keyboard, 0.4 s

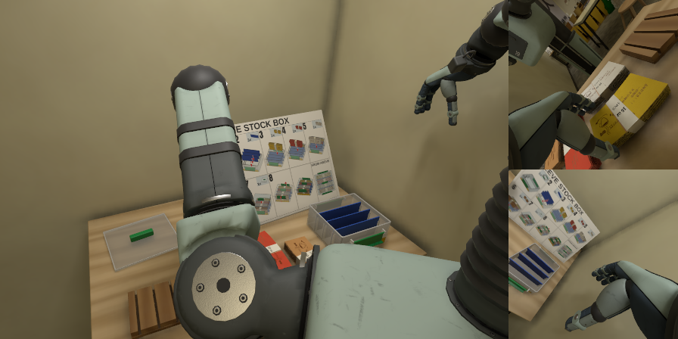R 392 207 633, 12 99 -3, -27 6 96, 79, tips 13 -6 104, 18 84 105, 3 86 105, -10 86 102. L -41 541 573, 0 100 1, -43 -1 90, 75, tips 12 4 104, 18 -82 105, 4 -86 105, -10 -86 102. Base. Camera 584, 1 49 87, 100 -3 0

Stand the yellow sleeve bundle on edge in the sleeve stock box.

R> a83 f21 s28 i20 q4 j3 x18 thumb 0 9 0 index 0 -6 0 middle 0 -5 0 ring 0 -8 0 L> d1 f22 s1 x17 thumb 0 -7 0 index 0 7 0 middle 0 6 0 ring 0 6 0
